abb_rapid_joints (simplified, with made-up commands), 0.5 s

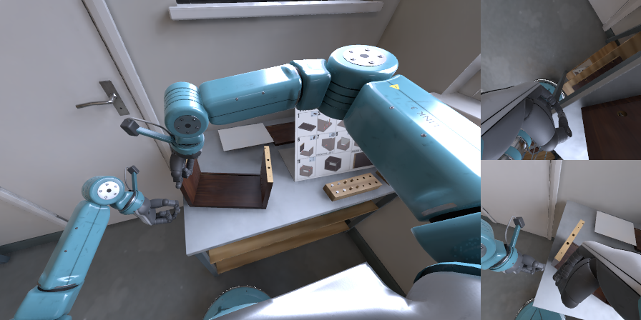R joints 107 12 -97 101 87 -73 114, 422 67 979, -41 39 -83, 83 -21 -51, 0, tips 21 44 80, 17 48 125, 6 43 74. L joints 29 22 -22 103 58 -105 135, 434 109 820, 1 -89 -45, 23 -44 87, 3, tips 17 -33 106, 18 -58 108, 7 -45 62. Torso joints 278. Base. Head -16 48. Camera 155 -22 1332, 64 -18 -74, -27 -96 0
T_ROB_R: MoveAbsJ [106.8,12.3,-96.5,101.3,86.7,-72.9,113.5], v10, fine, tool0;
T_ROB_R: g_MoveTo 0.0;
T_ROB_R: Set_thumb [21.0,44.4,80.0];
T_ROB_R: Set_index [17.1,48.1,124.6];
T_ROB_R: Set_middle [6.1,43.4,74.3];
T_ROB_L: MoveAbsJ [28.5,21.9,-21.6,103.0,57.5,-104.6,135.1], v10, fine, tool0;
T_ROB_L: g_MoveTo 3.0;
T_ROB_L: Set_thumb [17.4,-33.4,106.3];
T_ROB_L: Set_index [18.2,-57.9,108.3];
T_ROB_L: Set_middle [6.6,-45.1,62.3];
Set_torso [278.5];
Set_base [0.0,0.0,0.0];
Set_head [-16.0,47.9];

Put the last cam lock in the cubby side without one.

T_ROB_R: MoveAbsJ [104.1,1.4,-95.4,90.7,92.6,-75.6,125.7], v150, fine, tool0;
T_ROB_R: Set_thumb [21.0,44.5,79.8];
T_ROB_R: Set_index [16.8,48.5,125.0];
T_ROB_R: Set_middle [6.1,43.4,74.2];
T_ROB_L: MoveAbsJ [35.2,21.3,-21.0,83.6,72.7,-99.6,134.9], v200, fine, tool0;
T_ROB_L: g_MoveTo 0.0;
T_ROB_L: Set_thumb [16.9,-38.4,103.4];
T_ROB_L: Set_index [19.3,-49.8,103.4];
T_ROB_L: Set_middle [6.6,-45.1,62.2];
Set_base [-0.1,-0.1,0.0];
Set_head [-16.1,47.8];
